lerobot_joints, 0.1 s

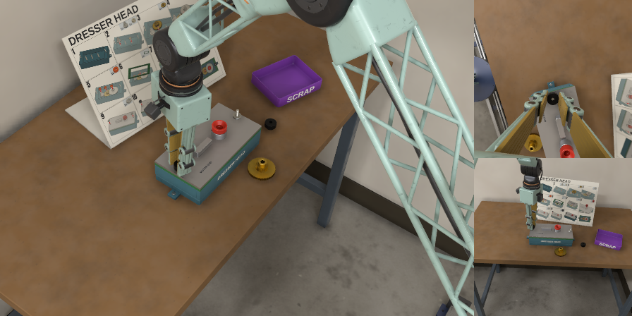R joints 13 45 95 1 39 98, 834 -190 106, 0 1 -100, 93 -37 0, 29. Torso joints 148. Camera 202 599 1249, 35 -57 -74, -81 -58 7
{"j1.pos": 13.4, "j2.pos": 45.4, "j3.pos": 95.5, "j4.pos": 0.6, "j5.pos": 39.2, "j6.pos": 97.6, "grip.pos": 16, "t1.pos": 148.3}

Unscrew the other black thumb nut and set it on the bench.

{"j1.pos": 13.5, "j2.pos": 45.3, "j3.pos": 95.7, "j4.pos": 0.6, "j5.pos": 38.8, "j6.pos": 93.0, "grip.pos": 10, "t1.pos": 148.3}
